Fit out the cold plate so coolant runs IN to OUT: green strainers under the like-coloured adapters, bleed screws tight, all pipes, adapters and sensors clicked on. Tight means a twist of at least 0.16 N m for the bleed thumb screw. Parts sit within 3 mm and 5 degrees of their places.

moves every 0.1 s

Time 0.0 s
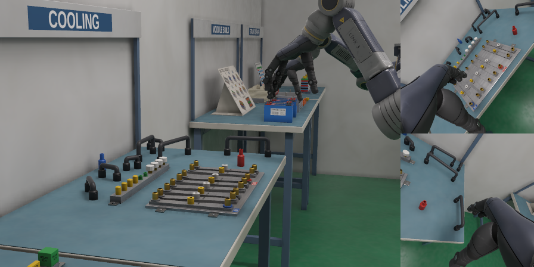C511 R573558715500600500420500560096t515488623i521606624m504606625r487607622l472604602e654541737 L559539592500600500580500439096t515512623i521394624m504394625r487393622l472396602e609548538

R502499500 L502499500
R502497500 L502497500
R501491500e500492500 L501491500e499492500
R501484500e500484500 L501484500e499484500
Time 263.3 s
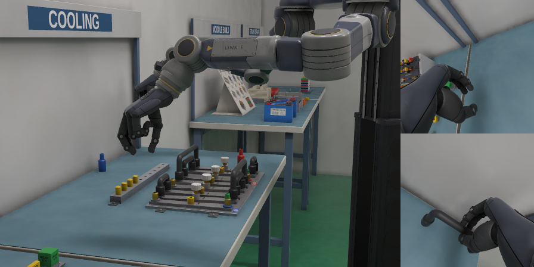C511 R449574739500600500404500527011t515533625i524559625m506559626r490541558l479541553e552536738 L468569545500600499597500524026t515474624i524433626m507432626r491460565l478462559e562516511

hold
R509499492r500501499l500500499e504509496
R519498484e512518493
R530498476e520520493
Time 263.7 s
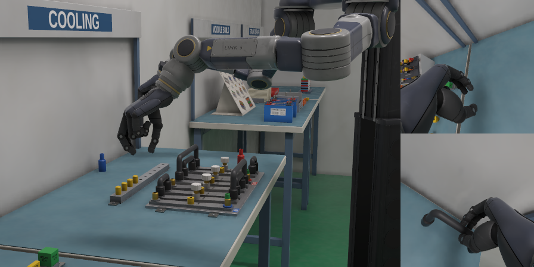C511 R454574735499600500404500527011t515533625i524559625m506559626r490542557l478541552e555540736 L467569545500600499597500524026t515474624i524433626m507432626r491460565l478462559e562516511

R537497470e526518494
R541497467e527517493
R542498466e527517491
R542498466e526516489
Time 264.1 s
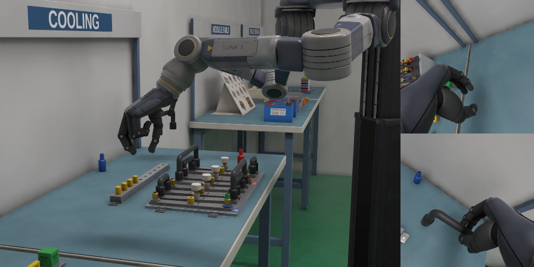C511 R471573721499600500404499528011t515533625i524559625m506559626r490542557l478541552e567548733 L468569545500600500597500524026t515474624i524433626m507432626r491460565l478462559e562516511

R541498466500499499500e525515488
R541498466
R542498466
R543498466
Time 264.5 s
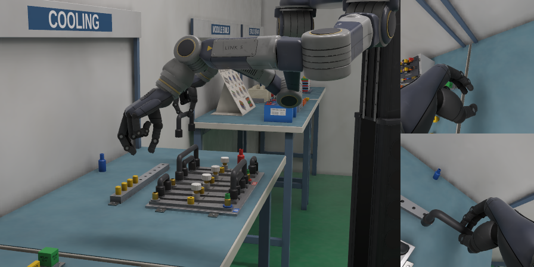C511 R489572706499600500404499527011t515533625i524559625m506559626r490542557l478541552e579555726 L468569545500600500597500524026t515474624i524433626m507432626r491460565l478462559e562516511

R542499466
R541499466
R539499468
R531499475
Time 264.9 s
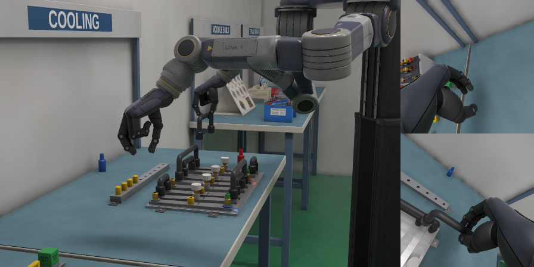C511 R506571692499600500404499527011t515533625i524559625m506559626r490542557l478541552e590559718 L468569545500600500597500524026t515474624i524433626m507432626r491460565l478462559e562516511

R522500483e510497500
R512501491
hold
hold
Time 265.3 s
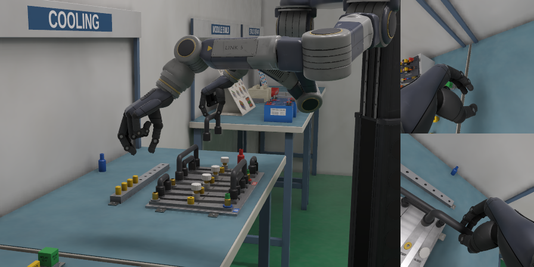C511 R510571688500600500404500527011t515533625i524559625m506559626r490542557l478541552e594558718 L468569545500600500597500524026t515474624i524433626m507432626r491460565l478462559e562516511

hold
hold
hold
R502500501
hold
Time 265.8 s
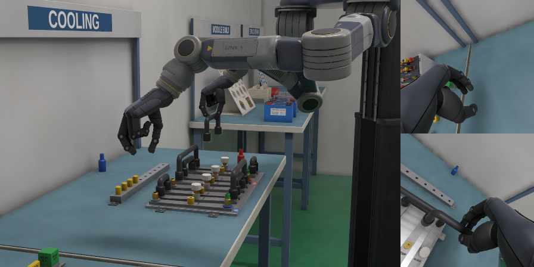C511 R510572689500600500404500527011t515533625i524559625m506559626r490542557l478541552e594558719 L468569545500600500597500524026t515474624i524433626m507432626r491460565l478462559e562516511

hold
hold
Re500507491
Re501517476
Re501522465
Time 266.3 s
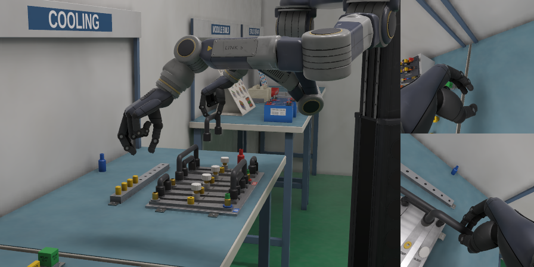C511 R510572689500600500404500527011t515533625i524559625m506559626r490542557l478541552e594561714 L468569545500600500597500524026t515474624i524433626m507432626r491460565l478462559e562516511

Re500521461
Re498518462
Re497515465
Rt499508497e496512467
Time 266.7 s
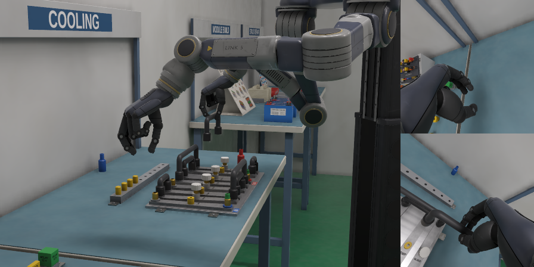C511 R510571689500600500404500527011t515533625i524559625m506559626r490542557l478541552e594569698 L468569545500600500597500524026t515474624i524433626m507432626r491460565l478462559e562516511

Re496509470
Re496507474
Re495506477
Re495505480
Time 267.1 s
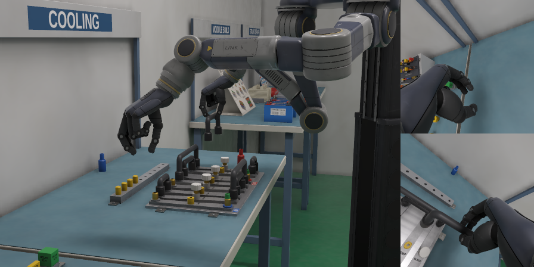C511 R510572689500600500404500527011t514533624i524559625m506559626r490542557l478541552e593572686 L468569545500600500597500524026t515474624i524433626m507432626r491460565l478462559e562516511

Re496504483
Re496503485
Re496502486
Re496502488
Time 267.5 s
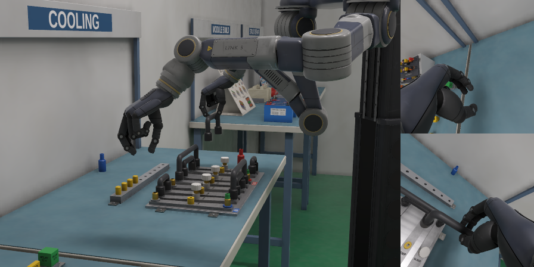C511 R510571689500600500404500527011t514533624i524559625m506559626r490542557l478541552e592573680 L468569545500600500597500524026t515474624i524433626m507432626r491460565l478462559e562516511

Re497502489
hold
hold
hold
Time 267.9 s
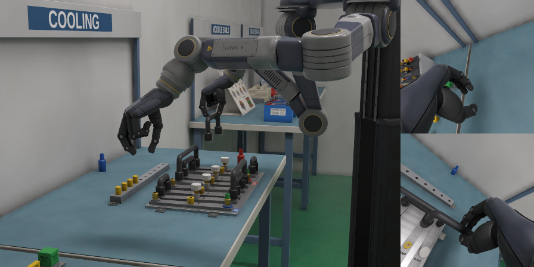C511 R510572689500600500404500527011t514533624i524559625m506559626r490542557l478541552e591573677 L468569545500600500597500524026t515474624i524433626m507432626r491460565l478462559e562516511

R496499490
R491499477
R485498464
R481497455t501508498i499497500
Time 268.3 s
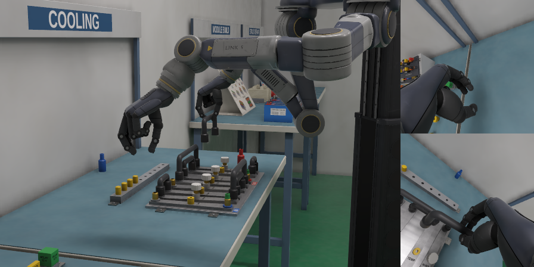C511 R506571679500600500404500527011t514533624i524559625m506559626r490542557l478541552e586574678 L468569545500600500597500524026t515474624i524433626m507432626r491460565l478462559e562516511

R479496451
R479496450
R479496450
R479496450
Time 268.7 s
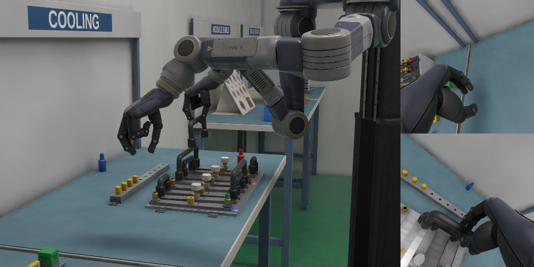C511 R496570657500600500404500527011t514533624i523559626m506559626r490542557l478541552e570575672 L468569545500600500597500524026t515474624i524433626m507432626r491460565l478462559e562516511

R479498450
R479500450
R479502450
R479505451
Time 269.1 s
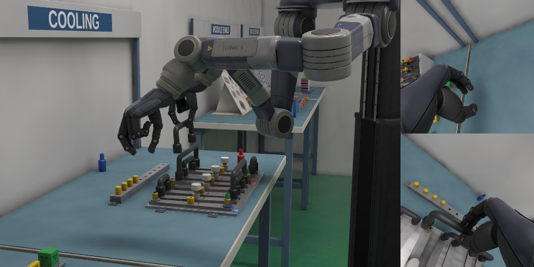C511 R486570635500600500404500527011t514533624i523559626m506559626r490542557l478541552e557572661 L468569545500600500597500524026t515474624i524433626m507432626r491460565l478462559e562516511

R480511452
R481517454
R483527461
R487535470
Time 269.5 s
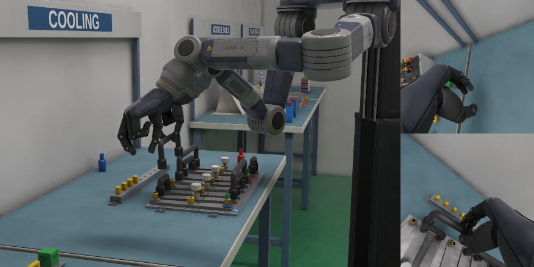C511 R477578614500600501404500527011t514533624i523559626m506559626r490542557l478541552e551568653 L468569545500600500597500524026t515474624i524433626m507432626r491460565l478462559e562516511

R493533483
R498526495
R500515501
hold
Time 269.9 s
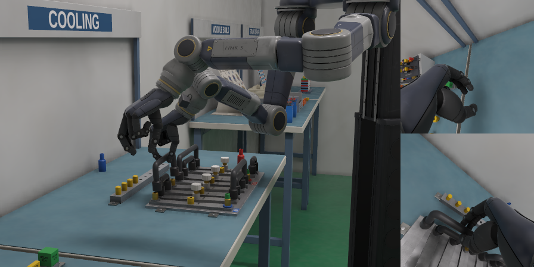C511 R475589609500600500404500527011t514533624i523559626m506559626r490542557l478541552e552569654 L468569545500600500597500524026t515474624i524433626m507432626r491460565l478462559e562516511

hold
hold
hold
hold
R500499502
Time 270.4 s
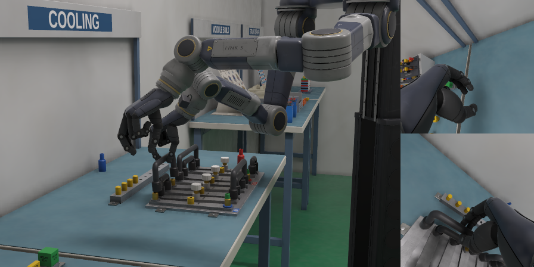C511 R475589609500600500404500527011t514533624i523559626m506559626r490542557l478541552e552569654 L468569545500600500597500524026t515474624i524433626m507432626r491460565l478462559e562516511

hold
hold
hold
R502499501500500503500
R502500501500500505500
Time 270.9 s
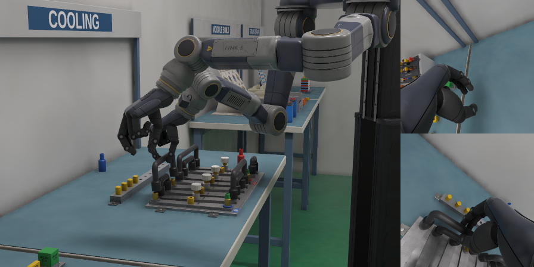C511 R475589609498600500404498527011t514533624i523559626m506559626r490542557l478541552e553569655 L468569545500600500597500524026t515474624i524433626m507432626r491460565l478462559e562516511

R503501501499500505500
R503501501499499505500
R502502501
R501503501500500501500
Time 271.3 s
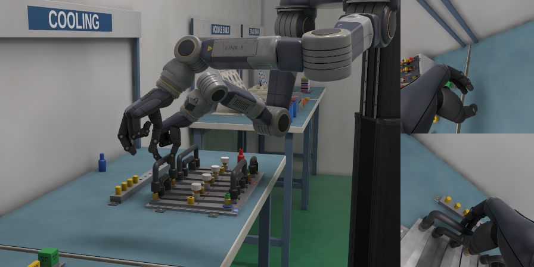C511 R475590610492600499404492526011t514533624i523559626m506559626r490542557l478541552e555571657 L468569545500600500597500524026t515474624i524433626m507432626r491460565l478462559e562516511

R500506501
R501509501
R501509502
R501508502
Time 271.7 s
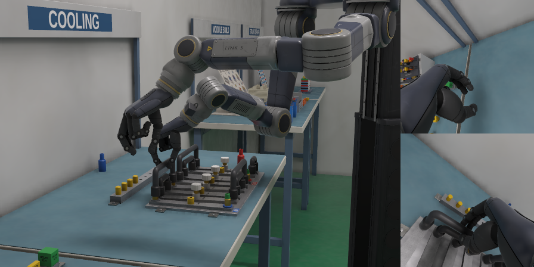C511 R475593610492600500404492526011t514533624i523559626m506559626r490542557l478541552e556571658 L468569545500600500597500524026t515474624i524433626m507432626r491460565l478462559e562516511

R501505501
hold
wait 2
Rt500504499i500498499m500498499
R500499501500499500500t500499500i500499500m500499500
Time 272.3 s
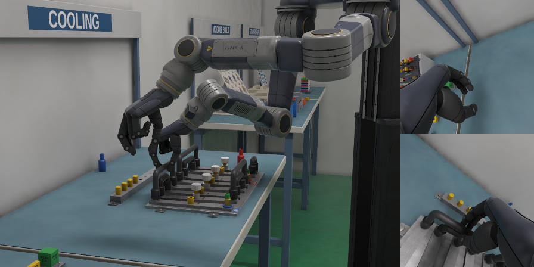C511 R475595610492600499404492526011t514533624i524560626m506559626r490542557l478541552e556571658 L468569545500600500597500524026t515474624i524433626m507432626r491460565l478462559e562516511

Rt500498500i500502500m500502500
R501499501500501500500t500498500i500503500m500503500
R500500497500501497500t500497500i500504500m500504500
R498502492500501494500t500493500i500508500m500508500r500500502l500500502
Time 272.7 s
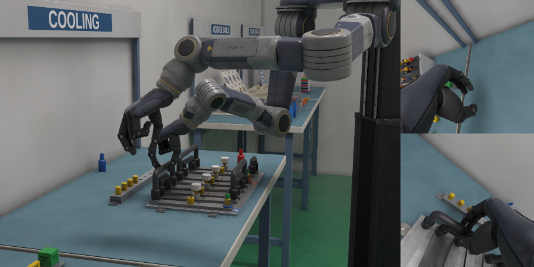C511 R475595608495600500404495527018t514530624i524563626m506563626r490542557l478541552e555571657 L468569545500600500597500524026t515474624i524433626m507432626r491460565l478462559e562516511

R498508486500500495500t500490500i500511500m500512500r500498503
R500513483500500497500r500499506l501498505
R501516488500500498500t501495500m500505499
R501517496r500500504l500500503
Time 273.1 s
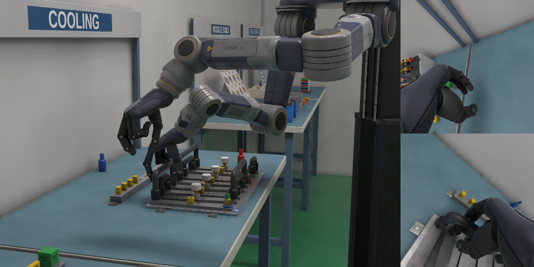C511 R474601602499600500404499527038t515521624i524573626m506574625r490541562l479539557e552569653 L468569545500600500597500524026t515474624i524433626m507432626r491460565l478462559e562516511

R501516501l500500502
R502519502
R502519502
R503517502r499501506l500500501
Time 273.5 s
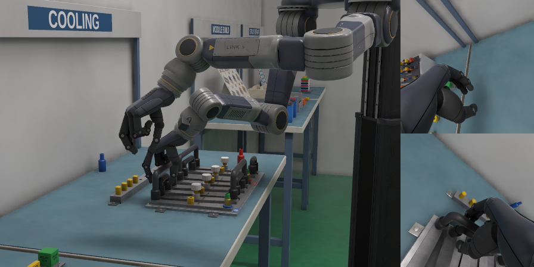C511 R474602603498600501404498527038t515520624i524573626m506574625r490541560l478539558e552568653 L468569545500600499597501524026t515474624i524433626m507432626r491460565l478462559e562516511

R503510501r499501507
R503502502
R503492509499500499500r500501507l501500501
R502483517r500500507
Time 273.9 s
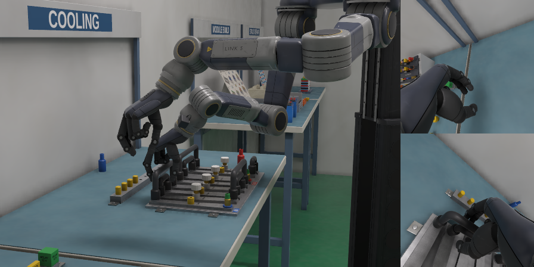C511 R475600604500600501404499527038t515520624i524573626m506574625r490542567l478539560e552569653 L467569544500600500597500524026t515474624i524433626m507432626r491460565l478462559e562516511

R502481519r500499503
R503487516r500499500
R502494510r500500498
hold
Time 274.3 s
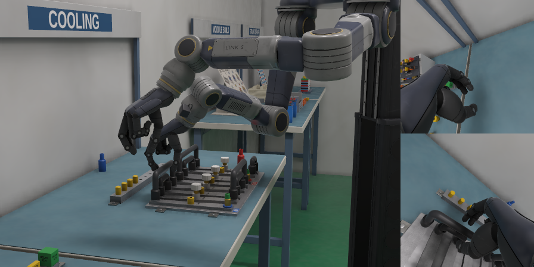C511 R475595610499600500404499527038t515520624i524573626m506574625r490541568l479539560e554570656 L468569545500600500597500524026t515474624i524433626m507432626r491460565l478462559e562516511

R500499501r500500498
hold
Rt500505500i500494500m500496500
Rm500495500
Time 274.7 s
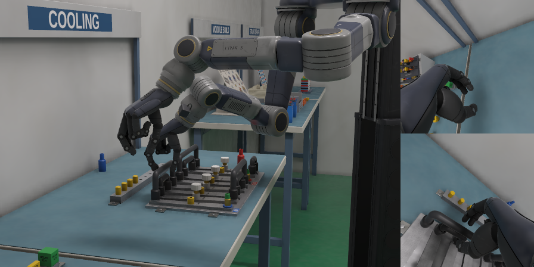C511 R475595610500600500404499527036t515521624i524572626m506573625r490541567l479539560e554570656 L468569545500600500597500524026t515474624i524433626m507432626r491460565l478462559e562516511

Rt500505500i500494500
Rt500505500i500493500m500495500
Rt500504500i500494500m500495500
Rt500504500i500493500m500495500
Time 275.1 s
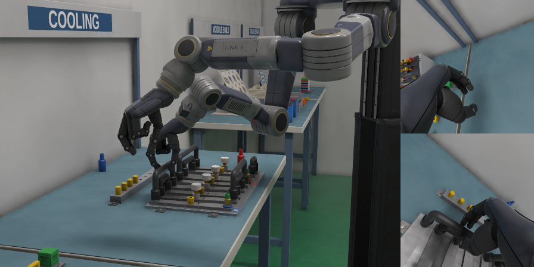C511 R475595610499600500404499527021t515528625i524562626m506565625r490541566l479539560e554570656 L468569545500600500597500524026t515474624i524433626m507432626r491460565l478462559e562516511

Rt500505500i500493499m500495500
Ri500493499m500495500
Rt499505500i500498500m500495500
Rt499500500m500495500
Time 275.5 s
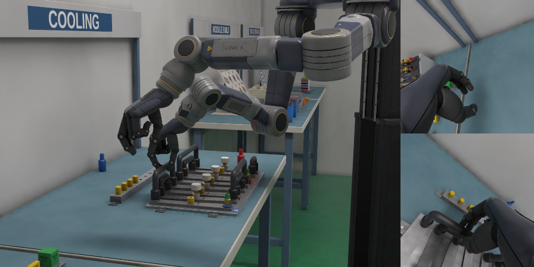C511 R475595610499600500404499527013t515531625i524559626m506560625r490541566l479539560e554570656 L468569545500600500597500524026t515474624i524433626m507432626r491460565l478462559e562516511

Rm500498500
Rt500507498i499494498m500498499r500500499l500500499
Rt501513496i498492497m499496497r500500497l500500497
Rt502517495i498490497m499494497
Rr500500497l501500497
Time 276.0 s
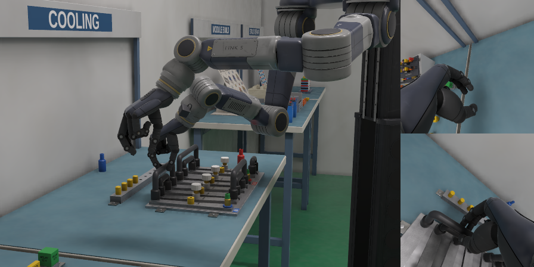C511 R475595610500600500404499527011t515533624i524558626m506559625r490541564l478539557e554570656 L468569545500600500597500524026t515474624i524433626m507432626r491460565l478462559e562516511

R501498501t501515496r500500497
R501496501m500494497l501501498
Rr500500497l501501498
hold
Rr500501497l500500498
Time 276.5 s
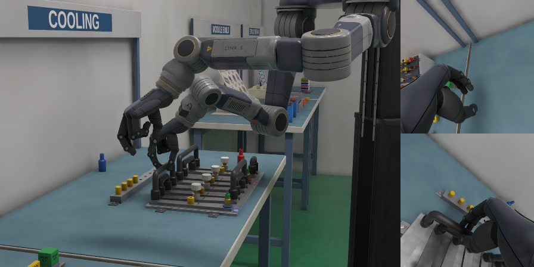C511 R475595610500600500404500527011t515533625i524558626m506559625r490540560l479540554e554570656 L468569545500600500597500524026t515474624i524433626m507432626r491460565l478462559e562516511

hold
Rt501511497i499493498m500495498r500500498
Rt500504499i500497499m500498499r500500501
R501497501500499500500t500499500i500501500m500501500r500499502l501500501
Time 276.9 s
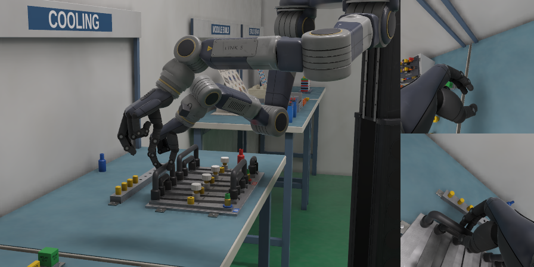C511 R475594610500600500404499527012t515532625i524559626m506560625r490541558l479540553e554570656 L468569545500600500597500524026t515474624i524433626m507432626r491460565l478462559e562516511

Rt500498500i499502500m500502500
R501497501500501500500t500497500i499503500m500503500
R501490502500502500500t500496500i500504500m500504500
R498482506499503501500t500490500i500513499m500511500r500500502l500500502
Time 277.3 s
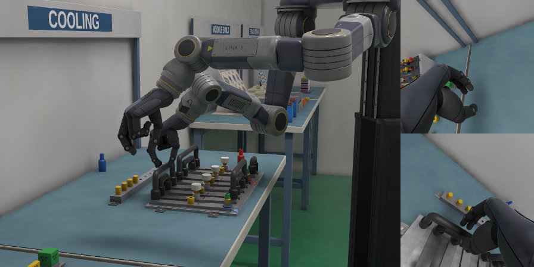C511 R475592610499600500404499528019t515529625i524562627m506563625r490540560l479540554e553570655 L468569545500600500597500524026t515474624i524433626m507432626r491460565l478462559e562516511

R488478518498506503500m500510500l500500503
R479480532498509504500r500500502l500500503
R473488540498511504500m500503500r500500502l500500503
R471495543498512505500r500500502
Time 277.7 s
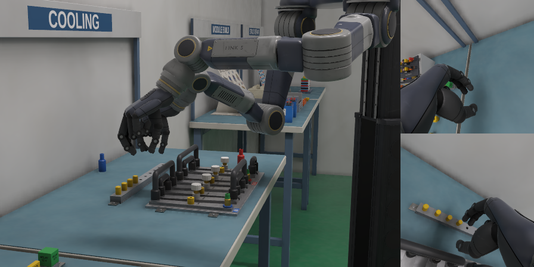C511 R465584624493600498409495542038t515520625i524574626m506573625r490540563l479540558e550569656 L468569545500600500597500524026t515474624i524433626m507432626r491460565l478462559e562516511

R470500543498512505500r500500502
R470503543499512505500i500499500r500500502l500499501
R470505543499512506500
R470506543499512506500
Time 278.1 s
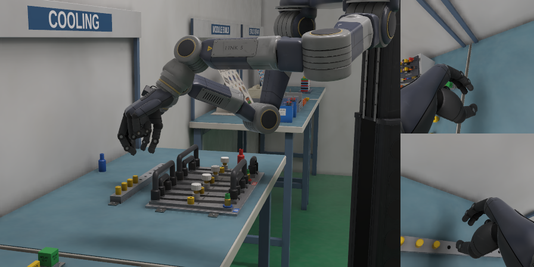C511 R451586642485599498419489558038t515520625i524573626m506573625r490540565l479539559e547569658 L468569545500600500597500524026t515474624i524433626m507432626r491460565l478462559e562516511

R471508542499512506500l500500501
R471509542500512506500
R471509542500512506500
R471509542500512506500
